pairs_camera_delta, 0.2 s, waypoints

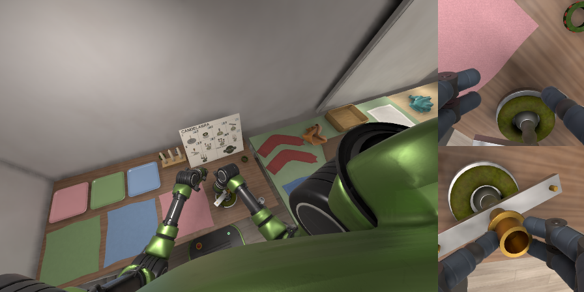R 43 241 899, 27 37 89, 82 -58 -1, 21, tips 0 -18 144, 12 19 146, -12 20 146. L -105 214 933, 0 53 85, 54 -71 45, 55, tips 0 37 145, 12 -36 146, -12 -35 146. Base. Head -20 58. Camera 1073, 0 -53 -85

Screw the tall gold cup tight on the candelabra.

R: position x=+0 y=-1 z=+0 rotation rx=+0.4 ry=+7.9 rz=+12.7 grip=-15 thumb thumb_x=+0 thumb_y=+20 thumb_z=-8 index index_x=+0 index_y=-18 index_z=-7 middle middle_x=+0 middle_y=-18 middle_z=-7 | L: position x=+0 y=+0 z=+0 grip=+1 thumb thumb_x=+0 thumb_y=+0 thumb_z=+0 index index_x=+0 index_y=+0 index_z=+0 middle middle_x=+0 middle_y=+0 middle_z=+0 | base forward=+0 left=+0 turn_left=+0.0 | head pan=-0.1 tilt=+0.0
